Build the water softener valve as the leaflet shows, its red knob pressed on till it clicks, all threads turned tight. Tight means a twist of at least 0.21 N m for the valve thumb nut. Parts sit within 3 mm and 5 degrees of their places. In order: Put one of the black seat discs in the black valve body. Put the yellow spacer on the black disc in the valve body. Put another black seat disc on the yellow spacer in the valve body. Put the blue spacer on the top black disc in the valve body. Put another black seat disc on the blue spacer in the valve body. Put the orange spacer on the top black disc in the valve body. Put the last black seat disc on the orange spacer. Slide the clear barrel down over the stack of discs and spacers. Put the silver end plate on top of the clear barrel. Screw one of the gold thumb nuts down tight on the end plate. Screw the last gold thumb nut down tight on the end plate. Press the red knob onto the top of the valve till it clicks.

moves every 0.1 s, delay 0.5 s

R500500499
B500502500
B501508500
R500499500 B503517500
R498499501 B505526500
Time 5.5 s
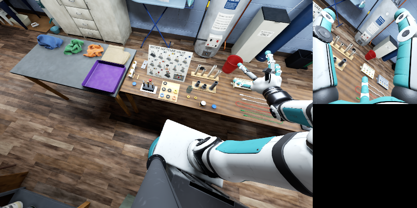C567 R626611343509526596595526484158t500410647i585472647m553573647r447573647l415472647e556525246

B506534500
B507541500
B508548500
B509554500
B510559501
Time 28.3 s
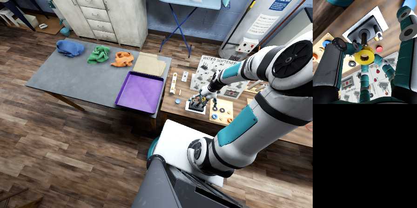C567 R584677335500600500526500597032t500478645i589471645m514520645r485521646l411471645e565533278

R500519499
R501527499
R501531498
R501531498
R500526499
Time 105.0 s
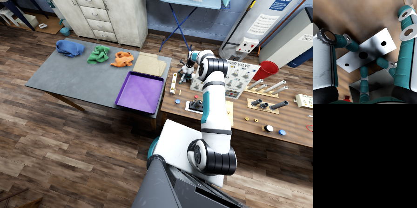C567 R570714414499600501595502470049t500468634i590471644m520526635r479526635l409470645e562594329

hold
R501503499
R501508499
R501510499
R500508499
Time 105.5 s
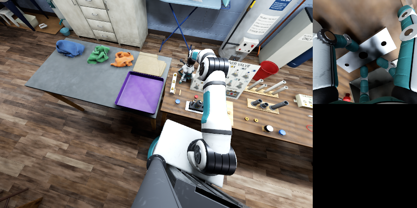C567 R570712414499600501595501470049t500468634i590471644m520526635r479526635l409470645e562593329

R500505499
R500504498
R500504498t500503499i499500501m498498499r502497498
hold
hold
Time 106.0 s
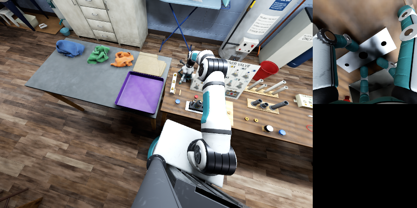C567 R570716414499600501595501470049t500468634i590471644m520526635r479526635l409470645e562596329

Rt500502499m499499499r501498499l502500501
R499502498t500501500i499500500m500499500r500499500l501500500
Rt500499500i500500499m501500500r500500501l501500500
Rt500499501i500500499m501501502r499501502l501500500
Rt500498502l500500501
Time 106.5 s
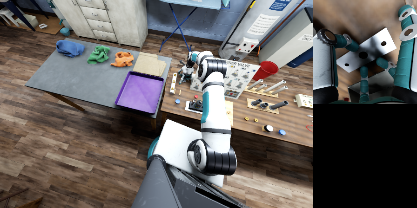C567 R570716415498600501595502470049t500468635i591471644m519526635r480526635l407470644e562597330

Ri499500501m501502502r499502502l501500501
Rt500498503m502502503r498502503
R500503497l502500501
Ri499500501l502500501
hold
Rl503500501
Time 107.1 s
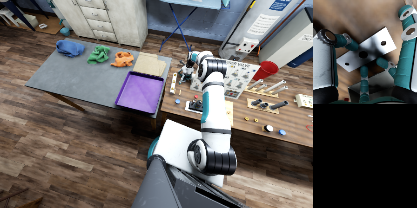C567 R570716415498600501595502470052t500466636i591471643m520527637r479527637l406470643e562597330

Rt500499501
Rl504500501
Rt500499500l504500502
hold
Ri498500501m499500500
hold
Rl505501503
hold
Rt500501498i521493486m500500498r502501498l483494487
R500504497t500502497i521493485m501501500r501502500l481494486
R500505498t500505498i517494488m498498499r503498499l484495488
R499504498t500510495i503499497m495494497r506494497l497499498
R499505497t500513493i497501502m493490495r508490495l506502505
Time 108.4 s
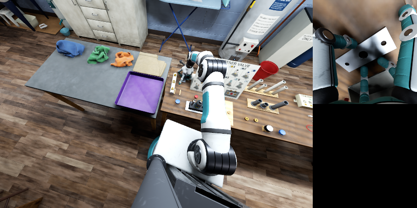C567 R570716415498600501595502470056t500464639i591471644m521529639r477528639l406470643e562597330

Rt500508496i495502504m495493497r505493497l506502505
Rt500503499i494502505m498496499r502496499l506502505
R500504497t500501501i494502505m499496499r501496499l505501504
Ri496501503
Ri499500500m500496499l501500501
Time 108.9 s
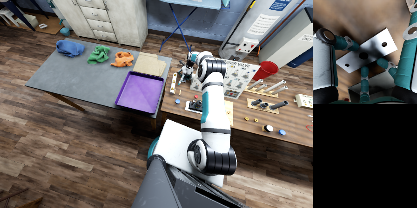C567 R570717415499600501595501470049t500469635i609465633m519527637r480527637l391465632e562598330

Rr500496499l499500499
Ri499500501
Ri495502503
R500503497i494502504l499500500
R500501497i497501502
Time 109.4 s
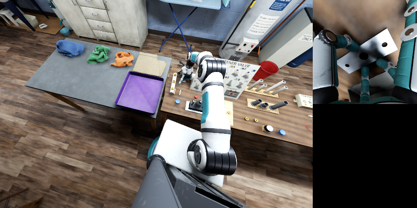C567 R570717415499600501595502470048t500469634i601467639m518527637r481527637l398467638e562598330

R500499497i496502503l501500500
R500497498t500500501m501498500r499498500l501500500
R500496498i499500500m502499500r498499500l501500501
R500495498t500502498i502499498m501498498r499498498l502501501
R500494498l502501501
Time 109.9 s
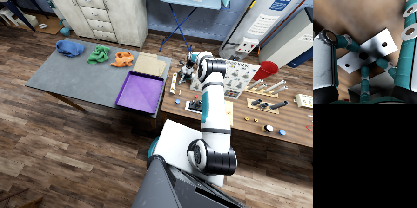C567 R570717415498600501595502470049t500469635i599468640m519527637r481527637l398467639e562597330

R500494499t500503497i500500499m498499498r501498498l500500499
Rt500504497i497501502m497498498r502497498l502501501
Ri495502503m497497498l505502503
Rt500504497i495502503l507502504
Rt500503498i494502503r503498498l507502504
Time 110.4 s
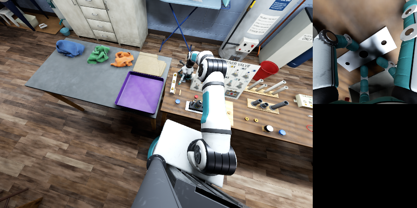C567 R570716414499600501595502470049t500468635i598468640m520526636r479526636l401468640e562596329

Rt500505497m497497496r504497496
Rt500502500i501499499m499499498r503499498l499500499
R501498498t500495506i511496493m502504503r498504504l488496493
R501497498t500489509i517494489m506509509r494509509l481494487
R500497499t500488508i517495489m507509509r493509509
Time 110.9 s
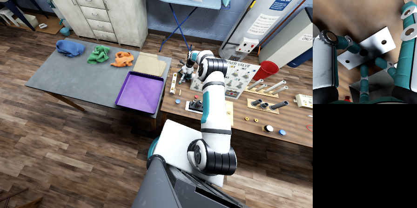C567 R570715415499600501595501470042t500472632i593470643m517523634r481523634l407470643e562595329

R500497499i512496491m505506505r495506505l489496491
Ri507498494
R501497498l497499497
R501497498i503499497
R500497499
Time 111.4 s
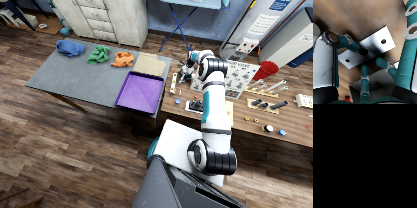C567 R570714415499600501595502470054t500466639i606466635m521529639r479529639l393465634e562595329

R500497499
Rt500499500
R501497498i503499497
R501497498
R500497499
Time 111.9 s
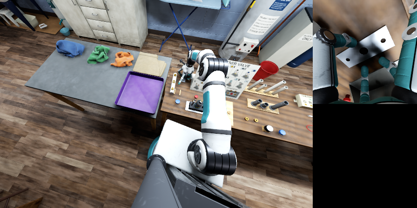C567 R570713415499600501595502470061t500462641i610464631m523532641r477531641l388463629e562594329

R500497499
R500497499
R501497499
hold
hold
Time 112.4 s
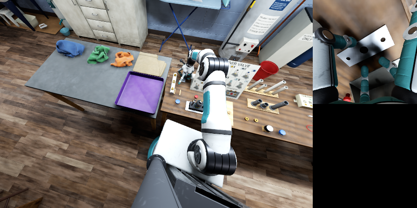C567 R570712414499600501595501470062t500461641i612464630m523532641r477531641l387463629e562593329

hold
R500504499500503500500
R499508499500505500500
R499510499
R500509499500501501500
R500507499
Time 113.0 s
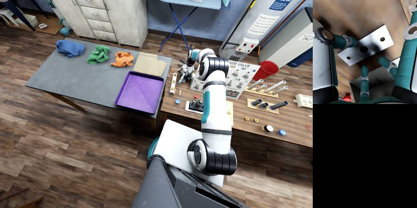C567 R570712415499600501595501470062t500461641i612464630m523532641r477531641l387463629e562593329

R501504499
Rr501501500
Rr501501501
hold
Rm501501501
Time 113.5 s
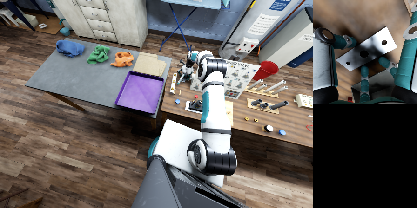C567 R569716415498600500594502465062t500461641i612464630m523531640r476531641l387463629e562597330

R500504498t500502498i501500499m499499498r503499498
R500505498t500505495m498498497r503498497
R500506498t500508497i499500500m496495498r505495498l502501502
R500505498t500513494i498501502m493490496r507491496l505502504
R499505498t500516492i495501504m491487494r509488494l506502505
Ri495502504m493489495l506502505
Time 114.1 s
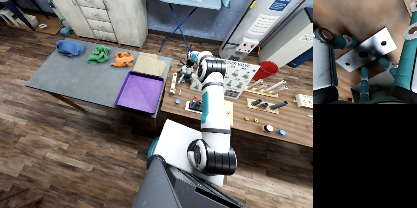C567 R570716415499600500594501465061t500461640i612464630m522531640r476531640l387463629e562598330

Ri494502505m494489494l506502505
R500504498500500500500i494502505r505489495l506502505
Rt500511494i494502504m496491496r503491496l506502504
Rt500509496i497501502m498493498r501493498l506502504
Rt500506498i497501502m500495499r500494499l506502504
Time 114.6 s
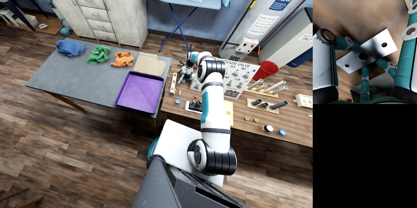C567 R569718415498600501594502465048t500468636i606466636m518527636r482527636l393465633e562599330

Rt500504499i495501503m502496500r498496500l507502504
Rt500503499m503497500r497497500
R500503497l507502504
R500502497i495502503m503497500r497497500
R500500497l506502504
R500499497i494502504r497497500
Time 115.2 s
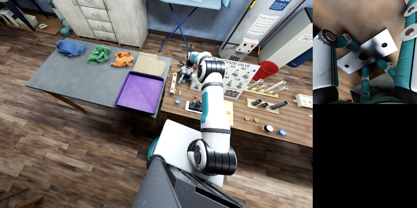C567 R569718416498600500594502465048t500467636i601467639m517527635r482526635l399467638e562599330

R500497498i493502504m502498500l506502504
R501495498l507502504
R501495498t500505496m500497498r501497498l507502504
R501496498i496501502l506502503
Ri496501502
Ri496501502m499497498
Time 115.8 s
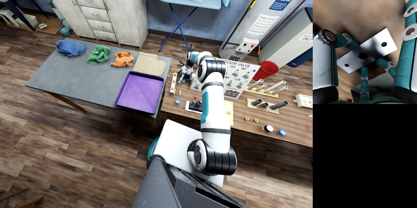C567 R569717415498600501594502465050t500466637i599468641m520526636r479526636l403469641e562598330

hold
R500497499
R498490497
R496480495t500503499i498501501m498497498
R489468491
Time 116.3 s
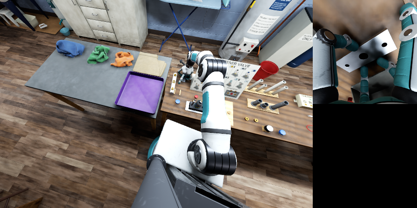C567 R569716415498600500594502465051t500467635i592470644m521527636r479526636l410471644e562596330

R483461484
R481458478500497500500
R485459473500493500500r502497497
R495465465500486500500
R505472457499479500500
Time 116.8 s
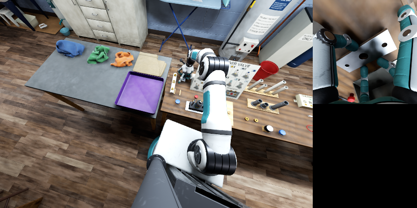C567 R567708413498600501594502465050t500467635i590471645m520527635r479526636l410471645e561588327

R512478453499475500500
R516482452500473500500
R518485452500472500500
R519486452499471500500
R519487452499471499500
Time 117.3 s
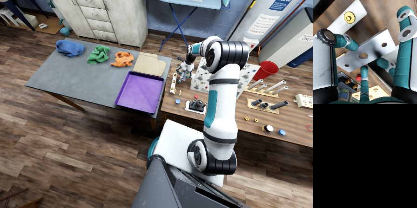C567 R562689397499600501599501485050t500467635i589471645m520527635r480526635l410471645e558563316

R519487452500471499500
R519487452500471500500
R519487452499471500500
R519488452499470499500
R519490452499469499500t500504498m498497498
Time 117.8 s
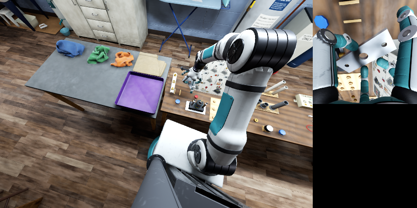C567 R571681371499600501593501538050t500467635i589471645m520527635r480526635l410471645e561546299

R517496457499469499500
R514503464499471500500
R509509478500479500500
R504511490500486500500
R501507496
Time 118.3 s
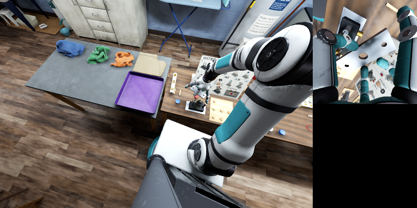C567 R580675345500600500558500582050t500467635i589471645m520527635r480526635l410471645e564534281

hold
R500499499500500499500
hold
hold
hold
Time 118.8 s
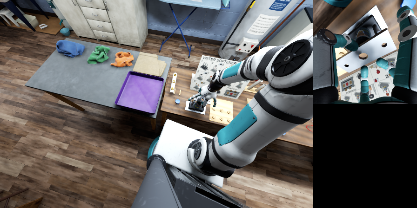C567 R584679335499600500526500596050t500467635i589471645m519527635r480526635l410471645e565533279

hold
R501500498
hold
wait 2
R500503499506499500500
R500508498511498499500
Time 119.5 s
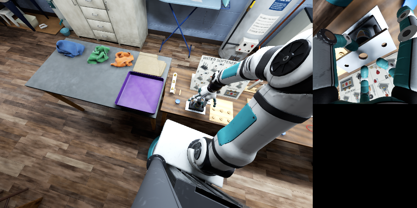C567 R584679335500600500526500596050t500467635i589471645m519527635r480526635l410471645e565533279

R501509497508498499500
R501508499503499499500
R501509500
R500509499
R500511499
R500512498
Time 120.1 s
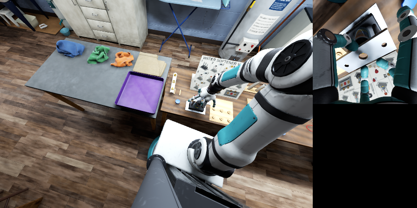C567 R584682335501600509525491597050t500467635i589471645m519527635r480526635l410471645e566533278

R501508498
hold
hold
hold
R500499499t500503499r501497499
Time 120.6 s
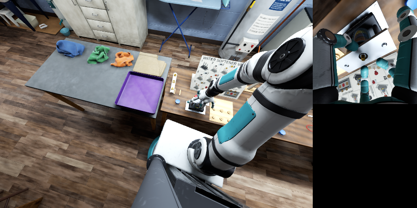C567 R584688335502599510524490597050t500467635i589471645m519527635r480526635l410471645e568536284

Rt500496505i499500500m503502504r498503504l501500501
Rt500480512i498500500m514517512r487518513l502501501
Rt500456514i497501501m524533514r476533514l503501501
Rt500450511m529541508r471541508l503501501
Rt500457503m520529501r480529501
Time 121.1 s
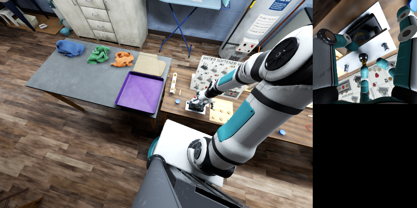C567 R585689335502599510524490597050t500467635i589471645m519527635r480526635l410471645e568536284

R501499499501500500500
Rt500492498m505507498r495507498
R500499498t500496499
Rt500498499r498503499
R500498499t500504499i498501500m499499499r501500499l502501500
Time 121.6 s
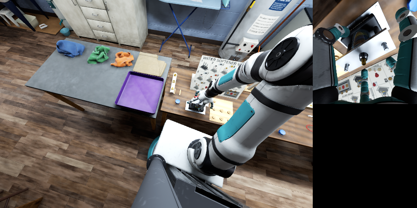C567 R584689335502599510524490597136t500424649i586472646m545561650r455561650l413472646e568536285

R501493499t500509500i494502501m497495500r503496500l506502501
R501487499t500511500i492503500m495493500r505493500l509503500
R501480498501497499500t500510500i490503500m494492500r506492500l510503500
R502475498503493498500t500508500i490503500m493491500r506491500l510503500
R508471496504489497500t500505500i490503500m493491500r506491500l510503500
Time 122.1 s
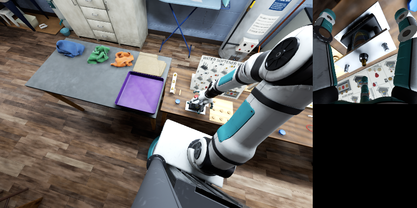C567 R584689335502599511524489596158t500410647i586472646m553572647r447572647l414472646e568536284

R517471494505485495500t500504500i490503500m494491500r506491500l510503500
R526479492507484493500t500504500i490503500m493491500r506491500l510503500
R532489490507484492500t500506500i490503500m493491500r507492500l511503500
R534498490506486491500t500507500i490503500m493491500r507491500l511503500
R532504490506488490500t500508500i489503500m493491500r507491500l511504500
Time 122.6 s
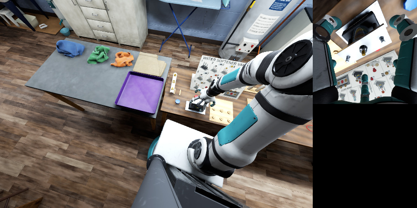C567 R585680335503599514517486598135t500425647i573476647m544561647r455562647l427476647e564531273

R528506491504491491500t500508500i489503500m493491500r506491500l511504500
R523506492502493493500t500508500i489504500m493490500r507491500l511504500
R520507494501494495500t500508500i489504500m493490500r507491500l511504500
R521507493500494495500t500508500i489504500m493490500r507490500l511504500
R527509492497492495500t500510500i488504500m493490500r507490500l512504500
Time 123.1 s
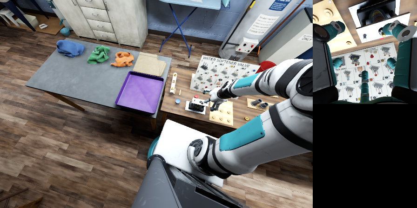C567 R600673331511596527486475596108t500433647i559481647m535548647r464549647l442481647e566528265

R532511490495490495500t500511500i488504500m493490500r507490500l512504500
R535512490495490495500t500511500i488504500m493490500r507490500l512504500
R535512490495490495500t500511500i488504500m497495500r507490500l511503500
R535512490494490496500t500511499i494502499m496495499r504495499l506502499
R535512489494490497500t500512499i495502499r503496499l505501499
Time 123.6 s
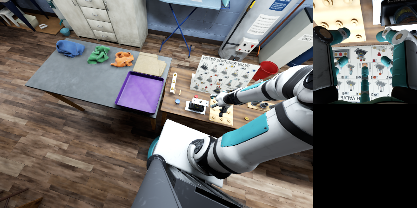C567 R613676328518593531471475592078t500446647i543486647m525534647r474536647l458487647e572530267

R535512489495490496500t500512500m498497500
R534511490495490496500t500501500i496501499m498497499r503496499l504501499
R534511490495490496500t500503498i491503497m495492497r506492497l509503497
R534511490495490496500t500501500i499500500m500499500r500499500l500500501
R534511490496490495500t500501500m500500501r499501500l499500500
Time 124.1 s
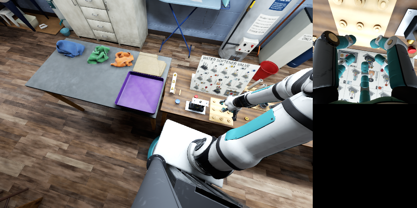C567 R632683323520595525452488587048t500462647i528491647m518524647r483524647l472491647e584536272

R534511490496490495500t500503499i498500499m499498499r501499499l501501499
R534511489496490496500t500500501i503499501m501502501r498502501l498499501
R534511490495490498500t500501501i502500501r499502501
R534511490493490500500t500501500i498501500m499499499r501499500l502501500
R534511490492490503500t500506498i492503497m495494497r505494497l508503497
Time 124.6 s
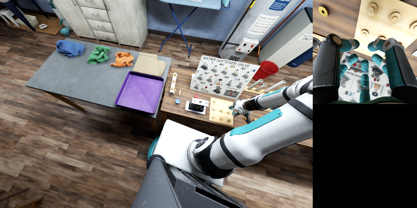C567 R651689317522596520435499576035t500470646i522493645m514519645r486519645l478493646e596543274

R533512491491490506500t500502500i501499500m501502500r499501500l499500500
R532512492491490508500r498503501
R528511493492491509500i506498502m504505502l494498502
R521510494493492509500
R513509496495494508500
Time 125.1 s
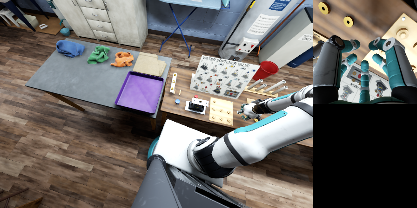C567 R669696312521597514422508561035t500472646i523493646m514520646r485520646l477492646e608552275

R506506498497496505500
R501502499
hold
R499499500500500500500
hold
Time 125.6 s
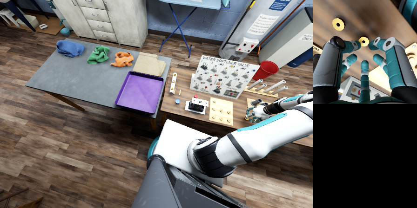C567 R684703308503600502411502546037t500473647i525492646m516522646r485521646l475492646e620567276

hold
hold
hold
R498499500
hold
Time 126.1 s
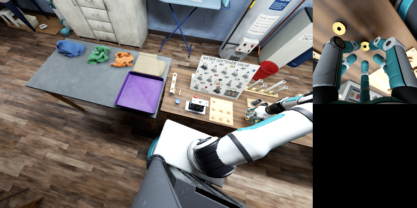C567 R685704308500600500410500544037t500473647i525492646m516522646r485522646l475492647e621568277

R498499500
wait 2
R499500499
R500505499
R500511499
R499516499500501500500
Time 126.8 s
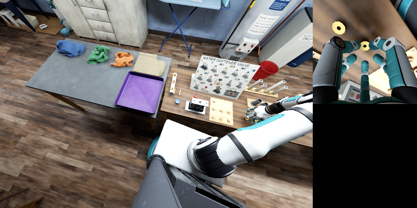C567 R684704308500600500410500544037t500473647i525492646m516522646r485522646l475492647e621568277

R499517499
R499514499
R499510500
R499505500
hold
